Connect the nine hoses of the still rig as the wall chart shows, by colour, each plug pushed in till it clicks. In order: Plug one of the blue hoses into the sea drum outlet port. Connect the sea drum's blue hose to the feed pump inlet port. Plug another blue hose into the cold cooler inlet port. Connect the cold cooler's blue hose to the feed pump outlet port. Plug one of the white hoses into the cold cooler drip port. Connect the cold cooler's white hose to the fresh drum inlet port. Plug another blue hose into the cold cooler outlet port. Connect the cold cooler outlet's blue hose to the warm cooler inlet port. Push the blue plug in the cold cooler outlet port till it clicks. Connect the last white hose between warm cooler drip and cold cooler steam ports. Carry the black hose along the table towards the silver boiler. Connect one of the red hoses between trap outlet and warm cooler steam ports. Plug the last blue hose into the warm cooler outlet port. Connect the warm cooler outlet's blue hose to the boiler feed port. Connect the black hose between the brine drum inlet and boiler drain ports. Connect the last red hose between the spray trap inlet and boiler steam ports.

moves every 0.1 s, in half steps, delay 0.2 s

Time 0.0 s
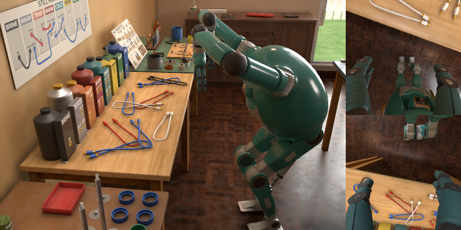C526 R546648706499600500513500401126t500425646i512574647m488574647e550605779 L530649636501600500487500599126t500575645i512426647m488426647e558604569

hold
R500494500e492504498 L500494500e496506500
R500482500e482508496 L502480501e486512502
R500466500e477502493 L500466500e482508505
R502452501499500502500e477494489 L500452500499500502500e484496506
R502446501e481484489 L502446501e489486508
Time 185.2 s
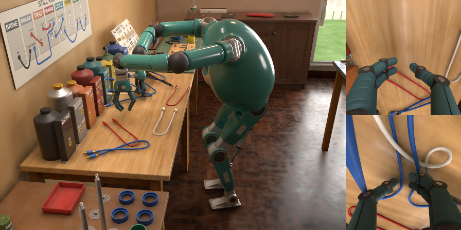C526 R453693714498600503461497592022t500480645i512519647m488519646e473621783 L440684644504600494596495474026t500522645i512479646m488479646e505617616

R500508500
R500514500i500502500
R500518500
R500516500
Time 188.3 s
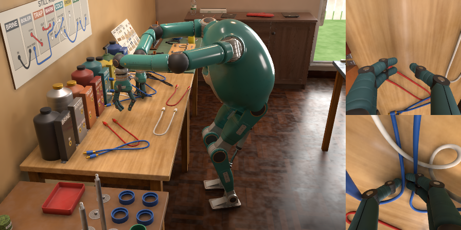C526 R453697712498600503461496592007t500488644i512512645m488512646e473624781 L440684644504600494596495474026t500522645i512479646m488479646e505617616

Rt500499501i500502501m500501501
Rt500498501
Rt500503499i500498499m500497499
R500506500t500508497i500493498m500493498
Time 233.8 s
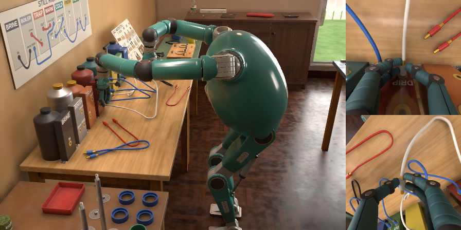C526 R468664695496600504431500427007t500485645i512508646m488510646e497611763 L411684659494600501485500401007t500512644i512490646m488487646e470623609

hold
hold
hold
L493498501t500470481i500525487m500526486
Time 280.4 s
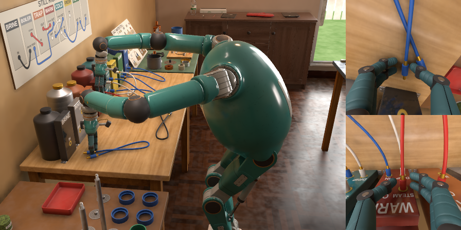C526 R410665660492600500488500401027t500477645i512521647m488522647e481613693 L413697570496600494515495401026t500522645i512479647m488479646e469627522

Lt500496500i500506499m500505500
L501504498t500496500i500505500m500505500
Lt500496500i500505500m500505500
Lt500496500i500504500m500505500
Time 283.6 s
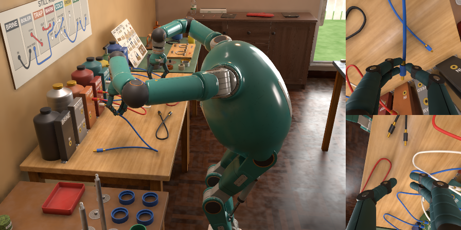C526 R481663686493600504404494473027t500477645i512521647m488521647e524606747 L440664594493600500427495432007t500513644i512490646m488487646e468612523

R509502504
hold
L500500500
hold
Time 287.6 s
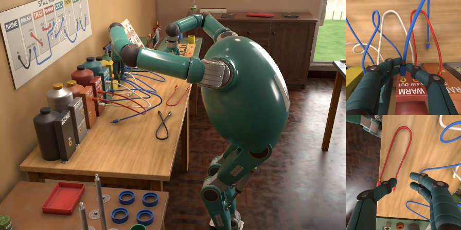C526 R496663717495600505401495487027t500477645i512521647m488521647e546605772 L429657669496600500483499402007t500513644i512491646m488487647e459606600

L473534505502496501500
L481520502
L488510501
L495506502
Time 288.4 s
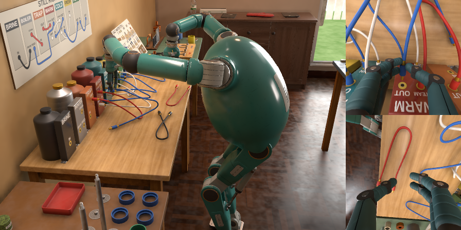C526 R496663717495600505401495487027t500477645i512521647m488521647e547605772 L422666670496600501487500401007t500513644i512491646m488487647e459611603

L500500500
hold
L492500498499500497500
L485500499499498493500
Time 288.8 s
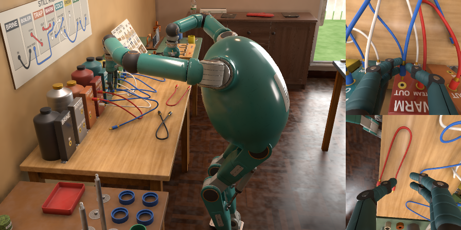C526 R496663717495600505401495487027t500477645i512521647m488521647e547605772 L422666670496600501488500401007t500513644i512491646m488487647e459611603

L481500502
L479500503500498496500
L481500502
L484500501500500500500
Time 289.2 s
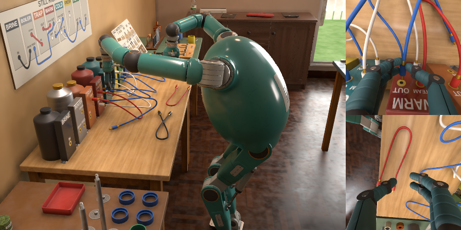C526 R496663717495600505401495487027t500477645i512521647m488521647e547605772 L418666670500600500489500401007t500513644i512491646m488487647e460612609

L486500502
L488500501
hold
L496500500
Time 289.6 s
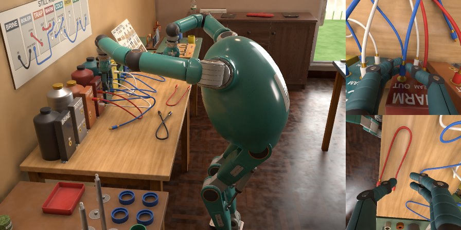C526 R496663717495600505401495487027t500477645i512521647m488521647e547605772 L415666671500600500489500401007t500512644i512491646m488486647e461612612

hold
hold
hold
L492500498500500504500t500471483i500525487m500526487
L488500501502500510500t500470481i500526485m500528485
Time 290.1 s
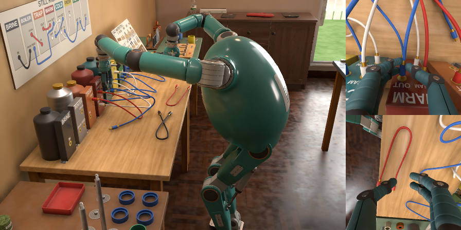C526 R496663717495600505401495487027t500477645i512521647m488521647e547605772 L415666671500600500489500401007t500512644i512491647m488486647e461612612

L487500500501500512500
L487498500502502510500t500470481
L484498501
L480498499
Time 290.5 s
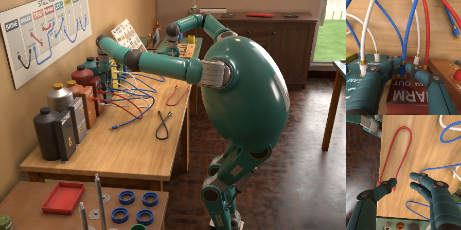C526 R496663717495600505401495487027t500477645i512521647m488521647e547605772 L414667671495600500488500401006t500512644i512491646m488487647e461612611

L478498500501498503500
L475498501
hold
hold
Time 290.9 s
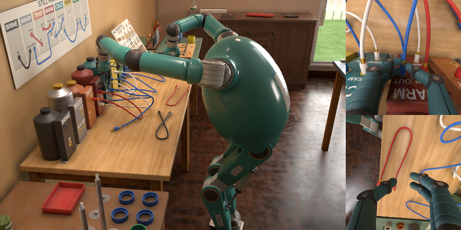C526 R496663717494600505401495487027t500477645i512521647m488521647e547605772 L412666671494600501488500401006t500512644i512491646m488487647e461612612

hold
L489500499i500526486m500527486
L496500498t500479488i500517491m500519491
Lt500496497i500501497m500504497
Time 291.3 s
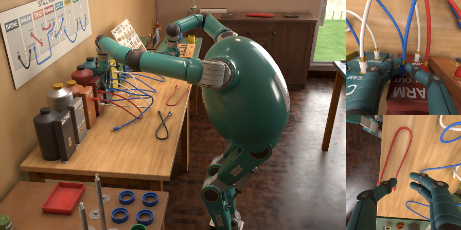C526 R497663716494600505401495487027t500477645i512521647m488521647e547605772 L412666671494600501488500401005t500512644i512491646m488487647e461612612

Lt500509501i500489500m500493500
Lt500511502i500488501m500491500
Lt500512502i500487501m500491500
Lt500506501i500494501m500495500
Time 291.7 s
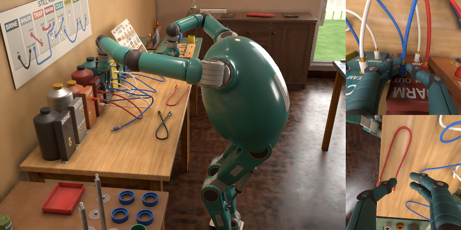C526 R496663717495600505401495487027t500477645i512521647m488521647e547605772 L412666671493600501488500401013t500515644i512487645m488484646e461612611

Lt500501500i500498500
L502498501i500501500
L503484499m500501500e501484498
L504466495
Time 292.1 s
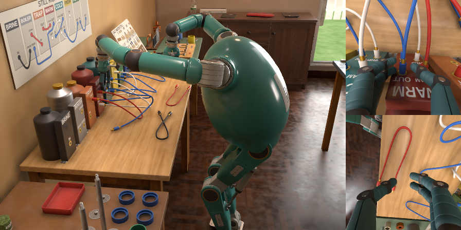C526 R496663717495600505401495487027t500477645i512521647m488521647e547605772 L412666671492600501488500401028t500523645i512478647m488478646e461612611

L517448484498496499500
L527442467498488499500
L530452434498478499500
L530474406499470497500
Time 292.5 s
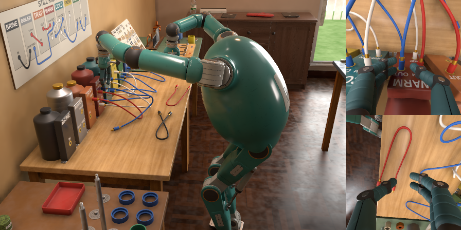C526 R496663717495600505401495487027t500477645i512521647m488521647e547605772 L414658669492600500491500400027t500523645i512479647m488479646e460606605

L528492389499466497500e490486379
L527502382497464496500
L529514381497460496500
L528526384497458496500
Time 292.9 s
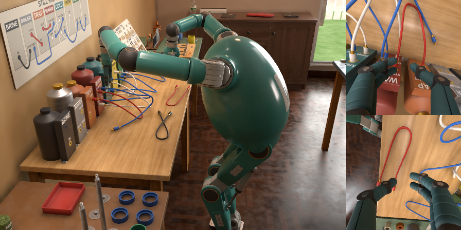C526 R496663717495600505401495487027t500477645i512521647m488521647e547605772 L420652651492600498510499401027t500523645i512479647m488479646e457603586

L527542391497454496500
L528558398499454497500e526510406
L523576418499460497500
L517586444499470497500
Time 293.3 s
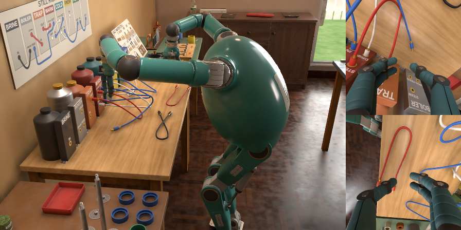C526 R496663717495600505401495487027t500477645i512521647m488521647e547605772 L427659623495600494545497411027t500523645i512479647m488479646e462605556

L509582473499482497500
L504570493499494497500
L502550501
L499530502
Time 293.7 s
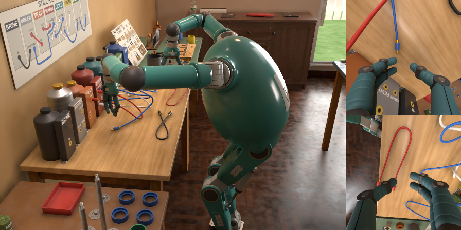C526 R496663717494600505401495487027t500477645i512521647m488521647e547605772 L431677612498600493562496421027t500523645i512479647m488479646e464612549

L501516503
hold
L499502502500500500500
hold
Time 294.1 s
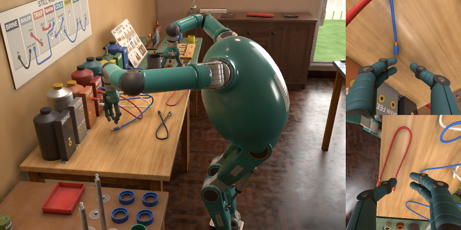C526 R496663717495600505401495487027t500477645i512521647m488521647e547605772 L431683613499600493561495421027t500523645i512479647m488479646e463614550

hold
hold
L510508507
L518518513
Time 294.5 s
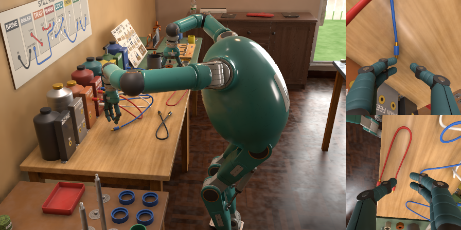C526 R496663717495600505401495487027t500477645i512521647m488521647e547605772 L431683613499600493562495421027t500523645i512479647m488479646e463614550

L517536515
L513548515
L503538526
L497520534
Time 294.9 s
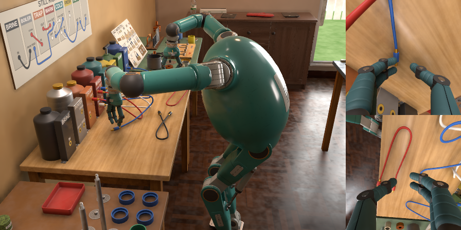C526 R496663717495600505401495487027t500477645i512521647m488521647e547605772 L434691616499600493561495421027t500523645i512479647m488479646e462618552

L497518525e490506529
L499524511
L499518502500500500500
L501512498
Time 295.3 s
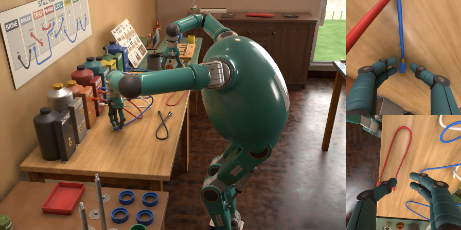C526 R496663717495600505401495487027t500477645i512521647m488521647e547605772 L434695621499600493562495421027t500523645i512479647m488479646e460620557

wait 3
L500504500
L500506500
L500500500i500499501
hold
L501500498
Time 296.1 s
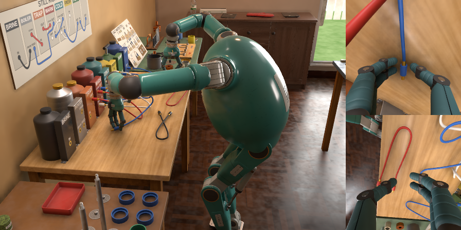C526 R496663717495600505401495487027t500477645i512521647m488521647e547605772 L434697621499600493561495421026t500523645i512479646m488479646e460621557

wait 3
L500502500t500496500i500504500m500503500
L500504500i500505500m500504500
Lt500496500i500505500m500504500
Lt500496500i500505500m500504500
Lt500496500i500505500m500504500
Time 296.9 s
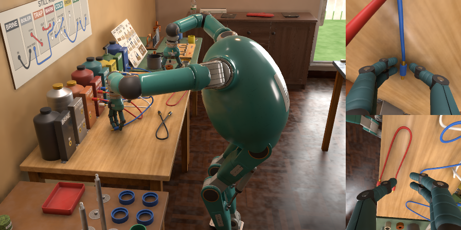C526 R496663717495600505401495487027t500477645i512521647m488521647e547605772 L434697621499600493561495421022t500520645i512481647m488481646e460621557

Lt500496500i500505500m500504500
Lt500496500i500505500m500504500
Lt500495500i500505500m500505500
Lt500501500i500505500m500499500
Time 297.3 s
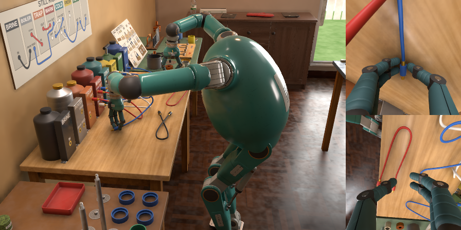C526 R496663717495600505401495487027t500477645i512521647m488521647e547605772 L434697621499600493562495421013t500515645i512486647m488485646e460621557

Lt500499500i500501500m500501500
Lt500491497i500506498m500507498
Lt500483493i500511495m500513495
Lt500479490i500515493m500516493
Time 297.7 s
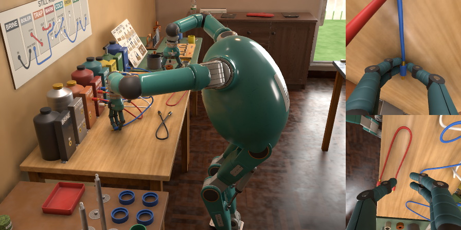C526 R496663717495600505401495487027t500477645i512521647m488521647e547605772 L434697621499600493562495421011t500516646i512489647m488485647e460621557

Lm500516493
hold
hold
Lt500483492i500513495m500514495
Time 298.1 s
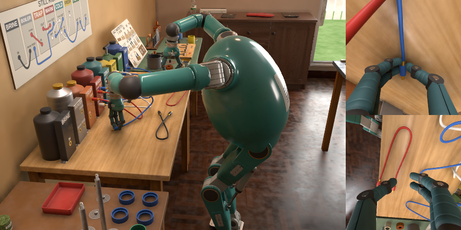C526 R496663717495600505401495487027t500477645i512521647m488521647e547605772 L434697621499600493561495421008t500513645i512489646m488487647e460621557

Lt500492496i500505497m500507497
Lt500501499i500497499m500500499
Lt500505500i500494500m500497500
Li500494501m500497500
Lt500504501i500495501
Li500495501
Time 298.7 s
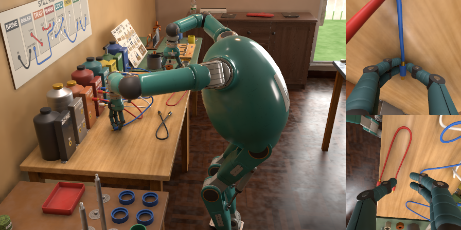C526 R496663717495600505401495487027t500477645i512521647m488521647e547605772 L434697621499600493561495421013t500516645i512486646m488485646e460621557

Lt500501500
Lt500499500i500495502
Lt500499500
hold
Lt500495500i500502501m500505500
L500504500t500495500i500503501
Lt500495500i500504500m500505500
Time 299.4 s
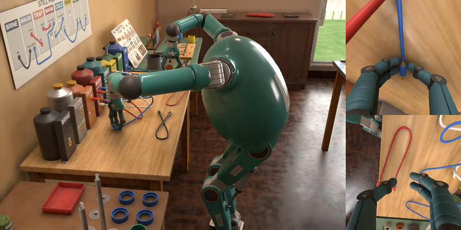C526 R496663717495600505401495487027t500477645i512521647m488521647e547605772 L434697621499600493561495421017t500518646i512484646m488483647e460621557

L501506498t500501500i500505500m500500499
L501506498t500501499i500505500m500500499
hold
Li500501500
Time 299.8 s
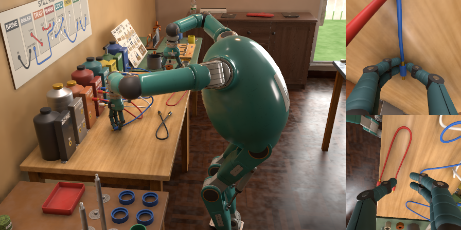C526 R496663717495600505401495487027t500477645i512521647m488521647e547605772 L434697621499600493561495421012t500515646i512487646m488485647e460621557

Lt500491497i500504498m500505498
Lt500484494i500509496m500510496
Lt500480491i500513494m500514494
hold
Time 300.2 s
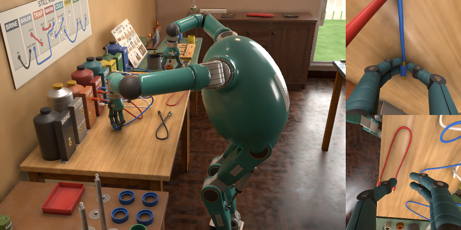C526 R496663717495600505401495487027t500477645i512521647m488521647e547605772 L434697621499600493562495421010t500515645i512489646m488486646e460621557

Lm500514495
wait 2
L499490493500502500500t500478488i500517492m500518492
L498476486500504500500t500476488i500518492m500519492
L491460473502512501500t500476487
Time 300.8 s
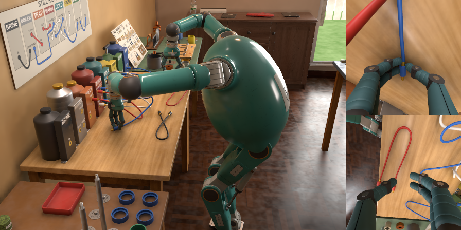C526 R496663717495600505401495487027t500477645i512521647m488521647e547605772 L434697621499600493561495421008t500513645i512489646m488486646e460621557

L481452462502524501500
L474456454502534501500
L467464453503540499500
L465474458501544498500
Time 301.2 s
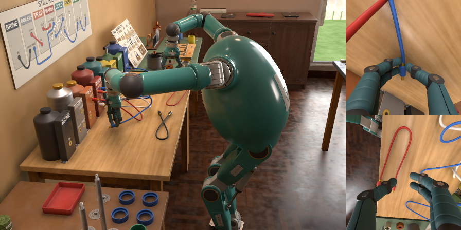C526 R496663717494600505401495487027t500477645i512521647m488521647e547605772 L431688614498600495550497414007t500512644i512489646m488486646e463616549

L463484466500548500500
L461492474502548501500
L461498479503546499500
L463502484500542500500e498498504
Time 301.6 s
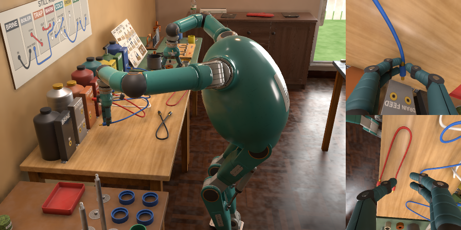C526 R496663717495600505401495487027t500477645i512521647m488521647e547605772 L424683606497600497522498403007t500512644i512489646m488486646e465614546

L469504491500536500500
L475504497502526501500
L483504498502514501500
L489504499500506500500
